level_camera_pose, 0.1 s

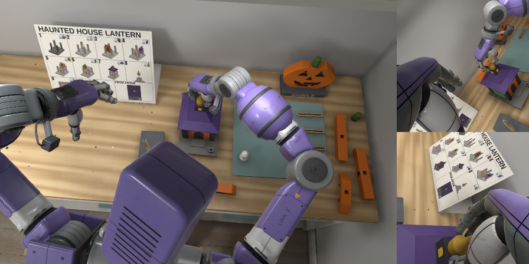R 5 907 475, 1 100 -1, -77 1 64, 31, tips 15 24 124, 24 70 125, 6 70 125, -10 40 66. L -239 645 294, 0 100 0, -59 0 -80, 96, tips 15 12 123, 21 -106 124, 4 -106 125, -13 -107 122. Base. Camera 1146, 0 93 37, 100 0 0
R501727369501600499423501564031t500500500i500500500m500500500r500500500 L440661324500600500441500420096t500500500i500500500m500500500r500500500 B500500500

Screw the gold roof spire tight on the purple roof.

R501727369501600499404501529031r500500499
